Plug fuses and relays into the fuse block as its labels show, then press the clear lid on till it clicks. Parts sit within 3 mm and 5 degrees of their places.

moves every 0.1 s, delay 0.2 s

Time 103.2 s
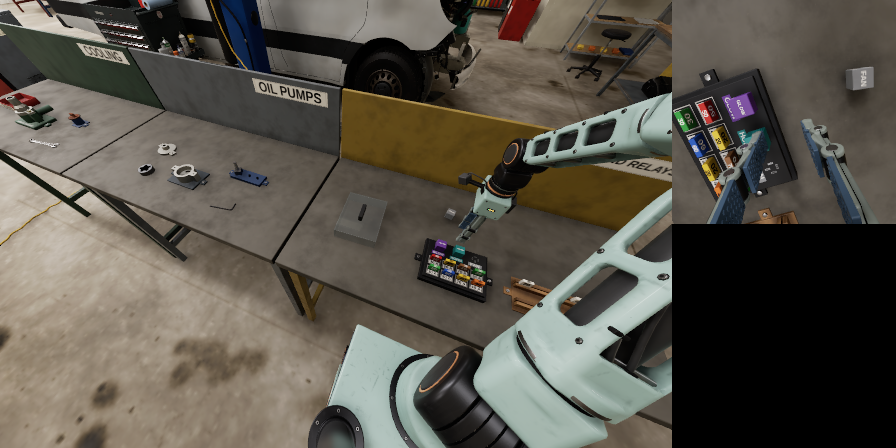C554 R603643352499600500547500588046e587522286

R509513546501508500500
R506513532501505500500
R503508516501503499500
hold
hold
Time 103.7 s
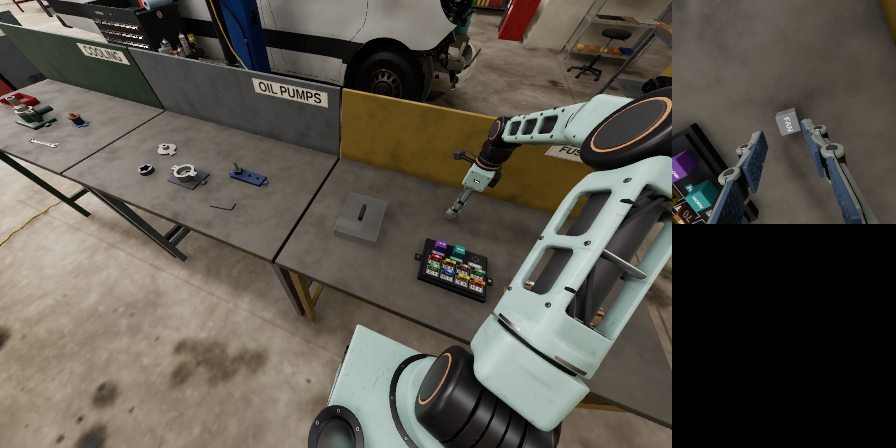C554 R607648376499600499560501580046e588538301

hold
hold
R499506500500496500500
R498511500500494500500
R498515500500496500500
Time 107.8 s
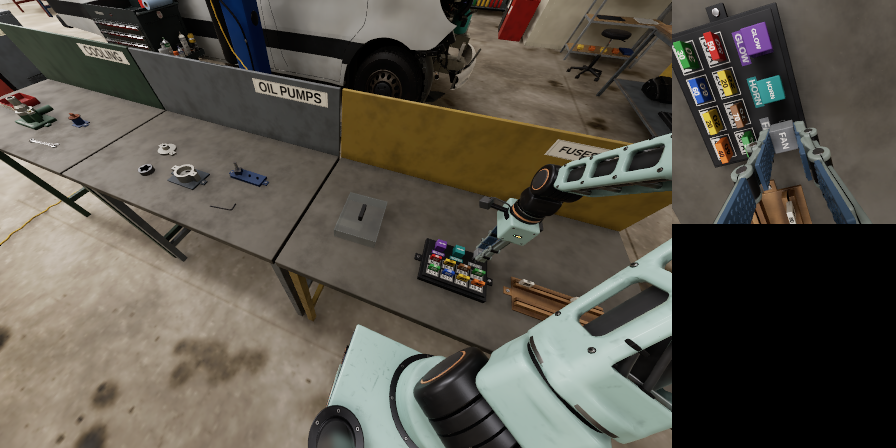C554 R612647329500600500538500592027e589516272

hold
R500502500
R500504500
R500505500
R500505500
R500505500
R500505500
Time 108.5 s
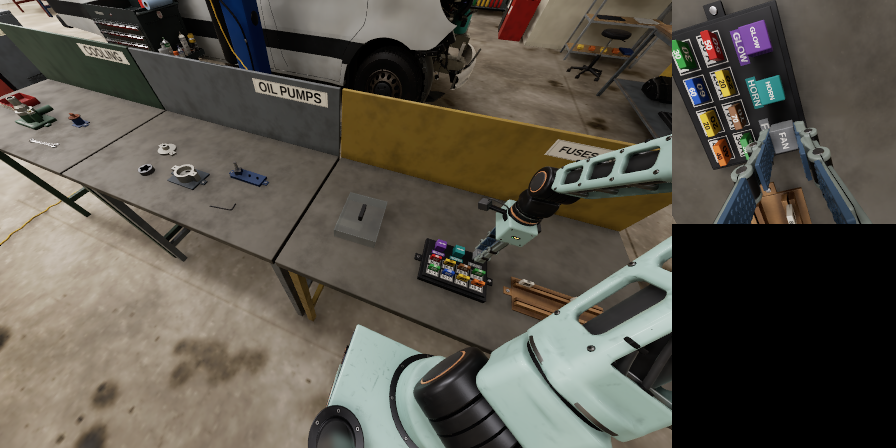C554 R612649329500600500538500592027e590517273

hold
hold
R500506500
R500509500
R501511500
R501514500
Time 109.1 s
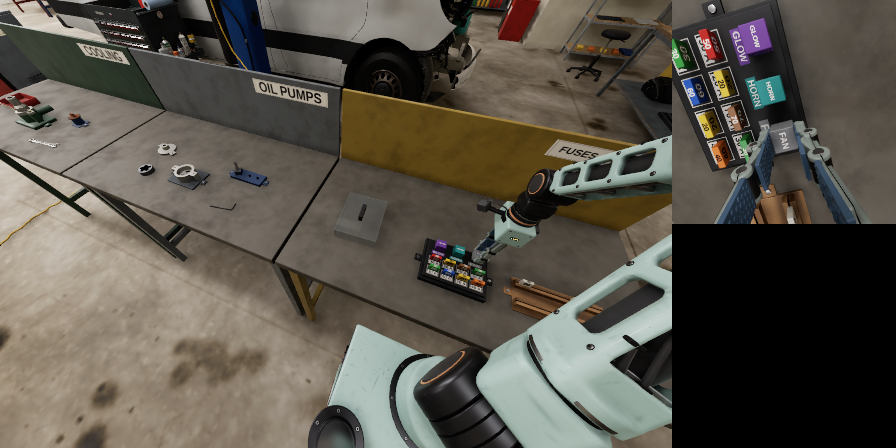C554 R612650329500600500538500592027e590517274

R501516500
R501518500
R501517500
R501513500
R501506500
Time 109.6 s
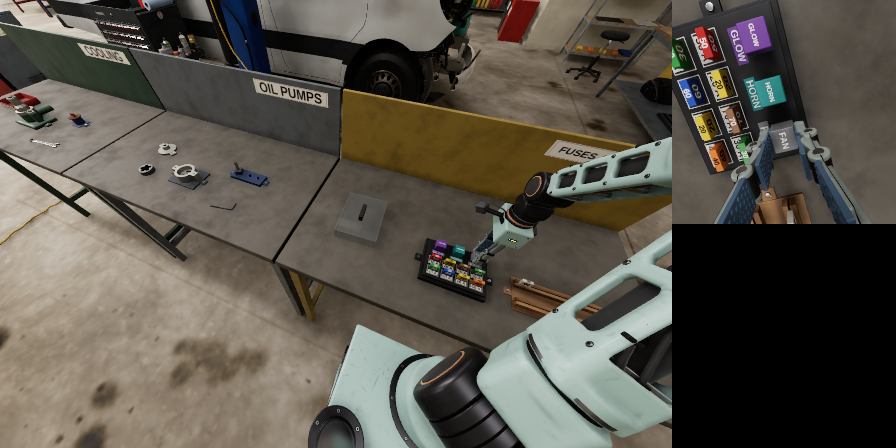C554 R613652330500600500538500592027e592518275

R501499500
R501497500
hold
hold
R500500500
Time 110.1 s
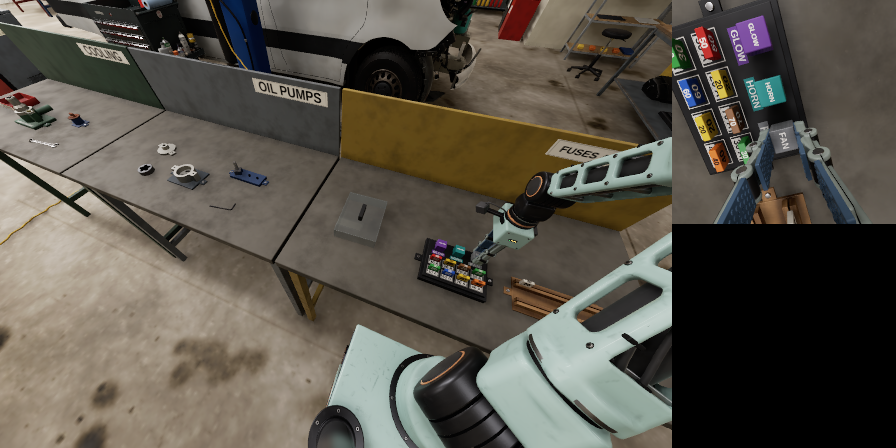C554 R612652329500600500538500592027e591517273

hold
hold
hold
R500500499500500500510
hold
hold
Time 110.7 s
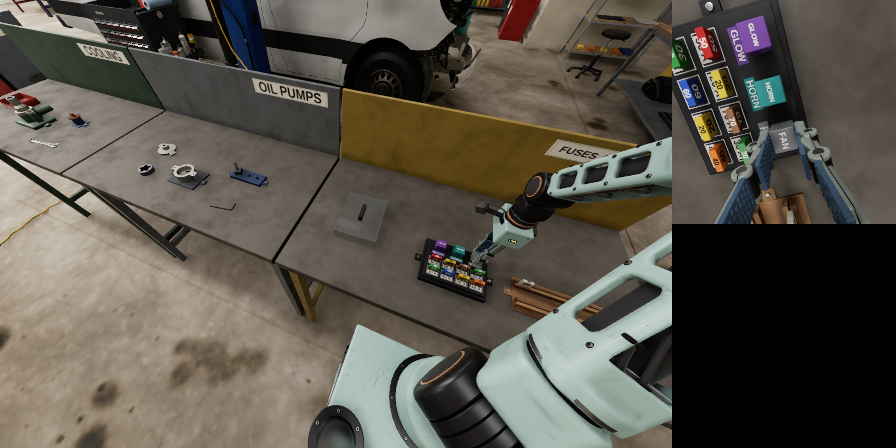C554 R612652329500600500538500592028e591517274

hold
R500498501
R500491501
R500484501
R500481500
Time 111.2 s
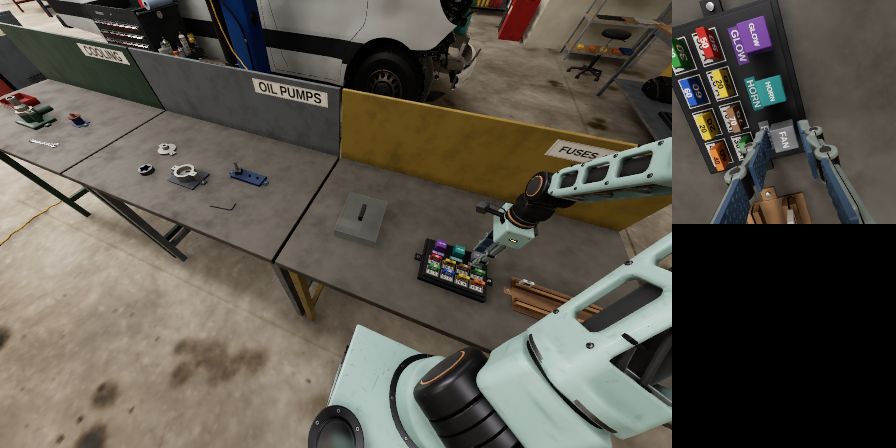C554 R612651329500600500538500592037e591517273

R497481502500502500500
R487483506500506501500
R474486512500510501500
R461492517500515500500
R452497521499520500500
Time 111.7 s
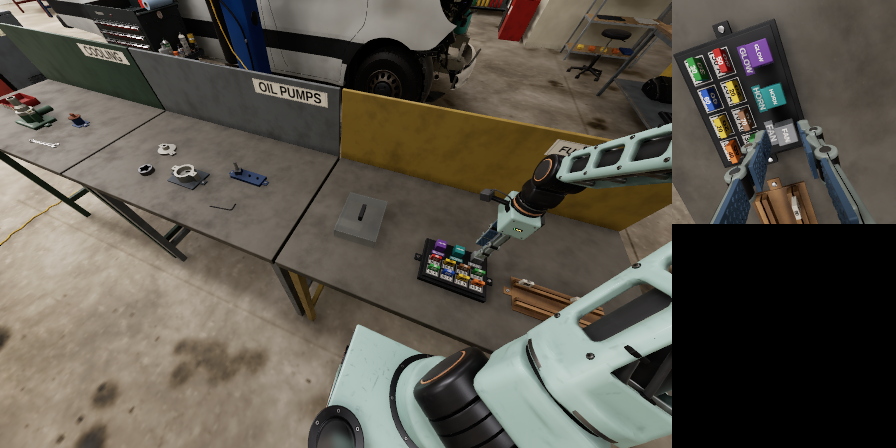C554 R606641332500600500546500589037e584512271

R448500523499522500500
R447500524500522500500
R446500524500522500500
R444500524500523500500
R445500524500523500500
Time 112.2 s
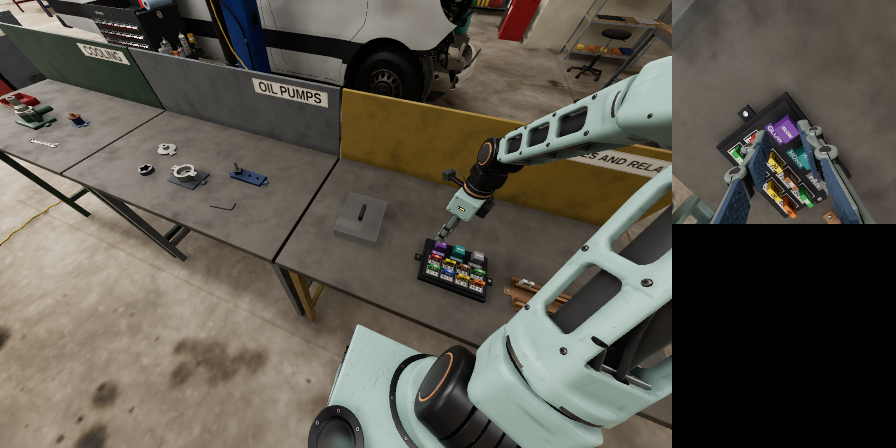C554 R578640344500600500577500564037e570510281

R445500524500523500500
R446500524500523500500
R446500524500522500500
R445500524500522500500
R446501524500523501500
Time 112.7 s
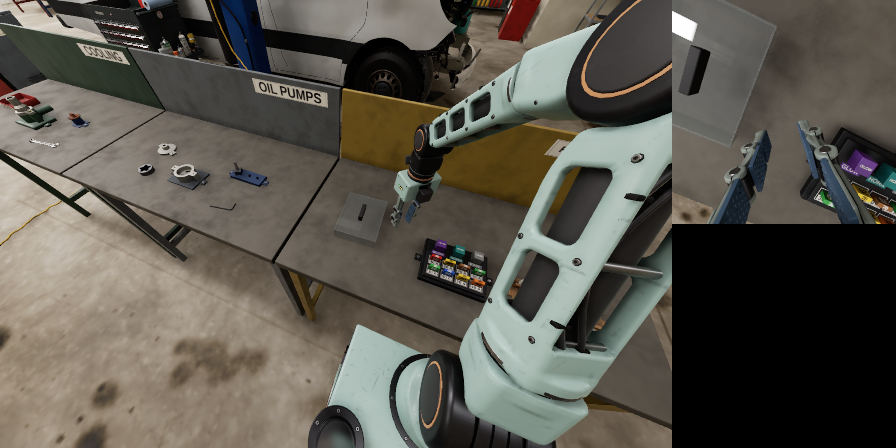C554 R548640358501600500597499526037e555513292

R446500524500523501500
R446500524501522500500
R447500523501521500500
R454500520500519500500
R465500516500515500500
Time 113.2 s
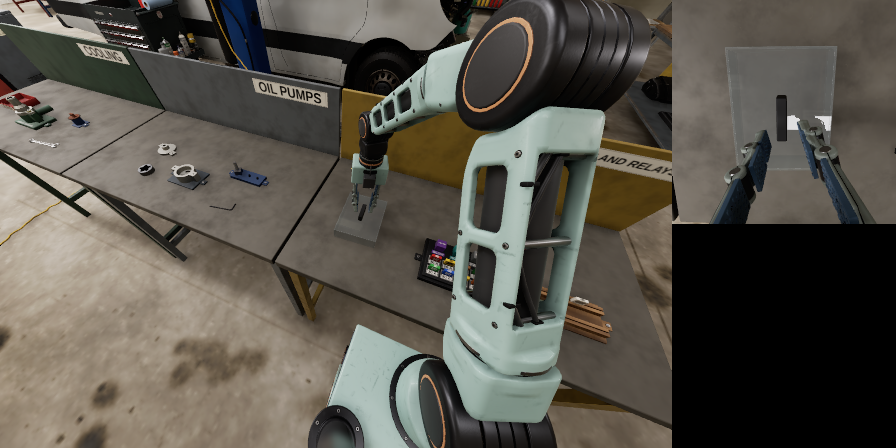C554 R518640371500600500599500484037e539520302

R477501510501510500500
R489500505
hold
hold
R500500500
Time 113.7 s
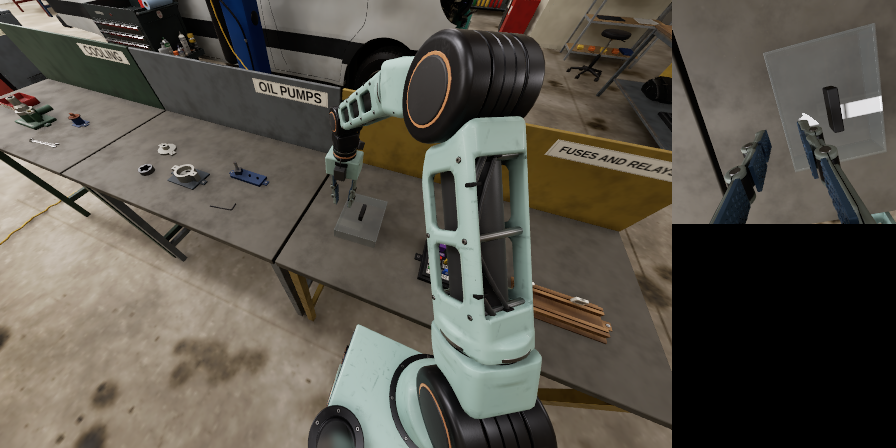C554 R507640376500600500595500468037e532524305

R506500499500501500500
R522501495
R535501492500501501500
R540502490500501501500
R533505491e519495495
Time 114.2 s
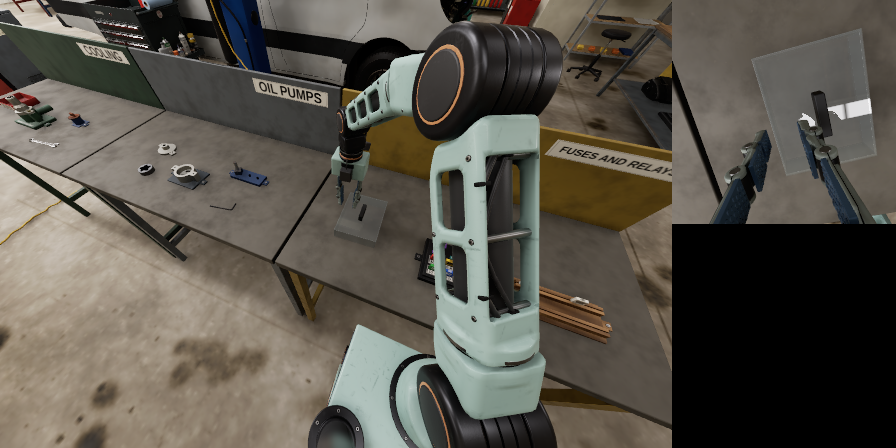C554 R515640374500600500594500467037e536522303

R516511495
R505515499
R500514500
R499510500
R500506500
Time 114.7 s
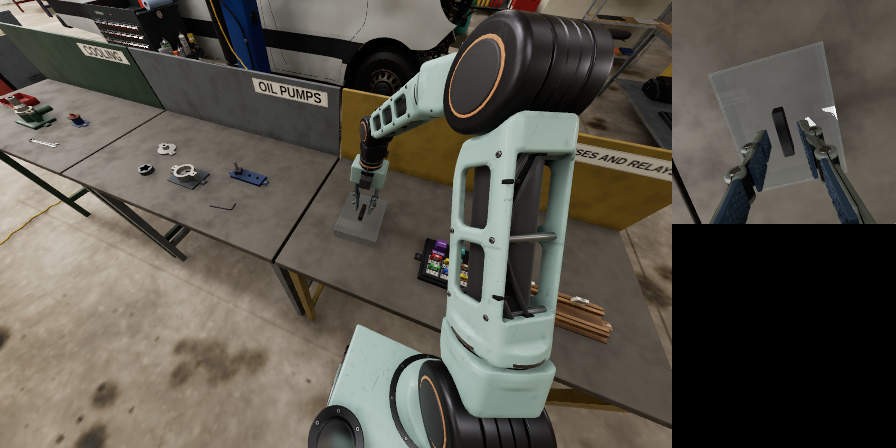C554 R524645371499600500594501467037e541522304

R500503500
hold
hold
R500500500500500500471
hold
hold
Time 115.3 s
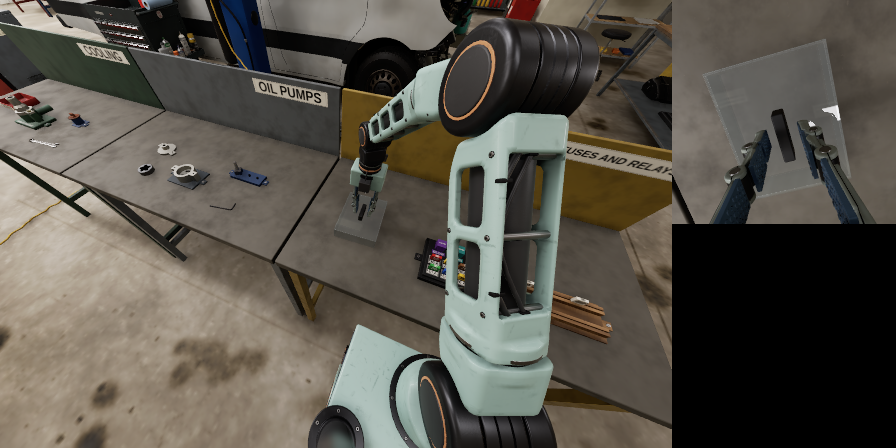C554 R524647371500600500594500467036e541523305

hold
hold
hold
hold
hold
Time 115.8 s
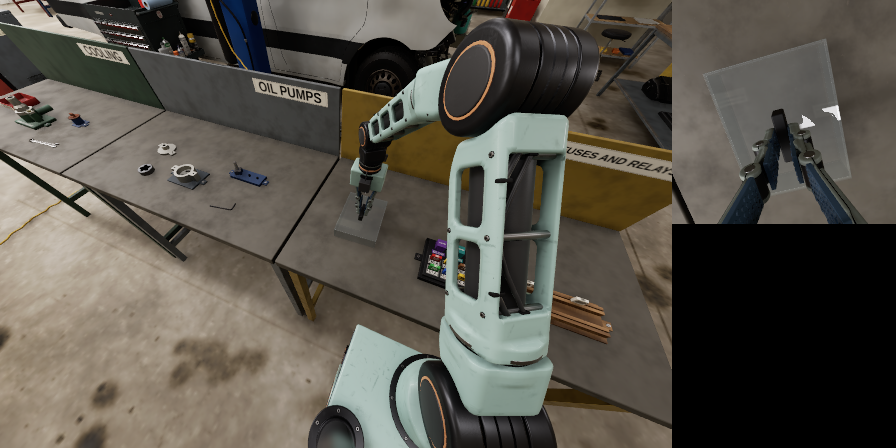C554 R524647371500600500594500467013e541523305

R500499500
R500493500
R500485500
R500476500
R500470500
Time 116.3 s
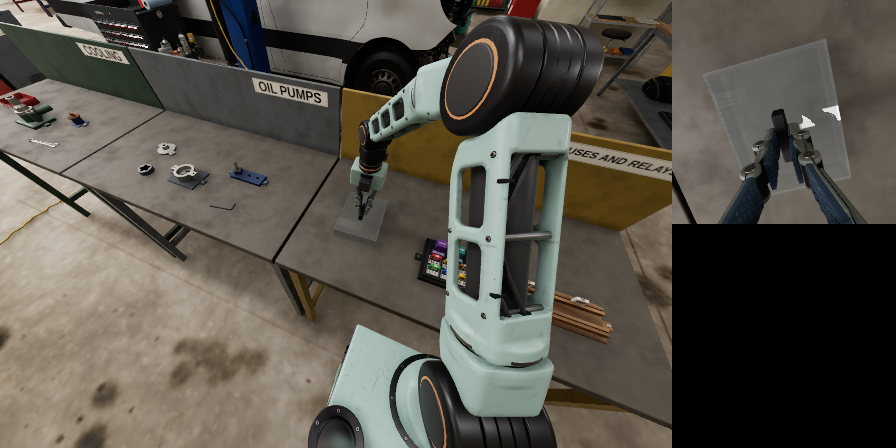C554 R524644371500600500594500467013e541521303

R506469496500496500500
R515474490500491500500
R525483483500485500500
R534492478499480500500
R538498474499477500500
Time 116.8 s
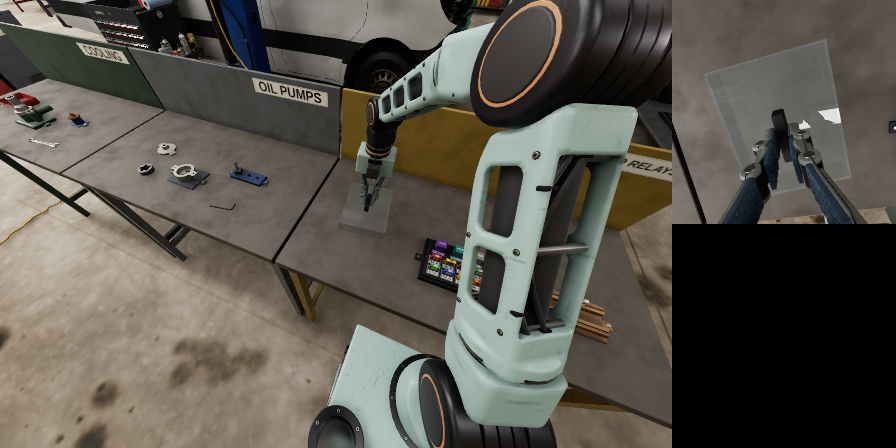C554 R529631368500600501597500476013e543515296

R540499473500475500500
R541499472500474500500
R541499472500475500500
R541500472500475500500
R541499472499475500500
